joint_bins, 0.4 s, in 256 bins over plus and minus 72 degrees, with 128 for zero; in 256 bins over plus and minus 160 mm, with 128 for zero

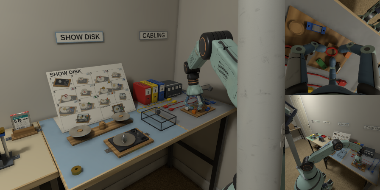R joints 35 52 61 -4 72 -124, 436 -378 17, -27 -1 -96, 0 100 -1, 36, tips 0 -26 133, 22 13 132, -22 13 132. Torso joints 212. Base. Camera -146 457 464, 75 -56 -35, -60 -80 0

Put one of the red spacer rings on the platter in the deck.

128 128 128 128 128 128 52 128 132 128 125 125 128 131 126 128 128 128 128 128
